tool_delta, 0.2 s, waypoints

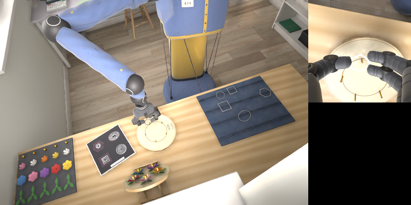R -173 1025 517, 0 100 1, 92 -1 39, 29, tips 0 -27 159, 15 23 160, -15 26 160. Base. Camera 1848, -11 84 53, 99 13 0

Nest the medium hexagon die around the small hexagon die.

R500457489500500504497t500502499i500500499m500497499 B500500500
